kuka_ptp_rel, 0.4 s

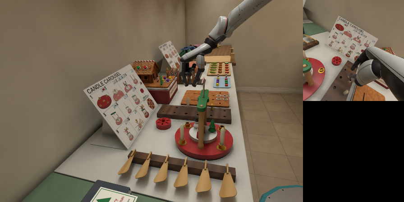R joints 46 23 103 46 40 -81, 592 -350 184, 11 17 -98, 97 -25 7, 4, tips 21 48 177, 23 84 178, 9 62 106, -14 57 94, -30 55 85. Torso joints 536. Base. Camera 767 499 485, 3 -91 -41, -100 1 -10

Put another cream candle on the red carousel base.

PTP_REL {A1 3.26, A2 11.16, A3 -9.35, A4 -0.54, A5 8.06, A6 -11.12}
